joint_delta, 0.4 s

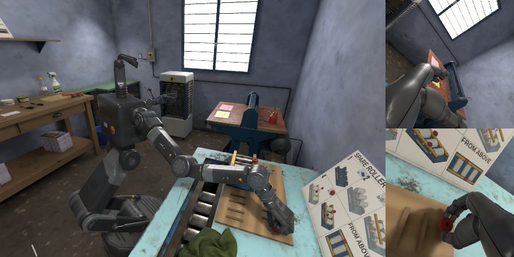R joints -4 66 66 45 24 -68 11, 143 -915 36, 0 0 -100, 17 -99 0, 22, tips 14 26 124, 24 64 126, 6 63 125, -10 40 63, -21 39 56. L joints 20 0 0 132 15 -56 87, 521 143 260, 65 -75 10, -76 -65 4, 96, tips 15 12 123, 21 -106 124, 4 -106 125, -13 -107 122, -28 -104 102. Torso joints 262. Base. Camera -423 -1007 651, 65 64 -42, 71 -71 3

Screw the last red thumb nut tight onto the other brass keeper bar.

R501504499497501499499485t501509498i499494498m500497499r500500496l500500498 B500500500
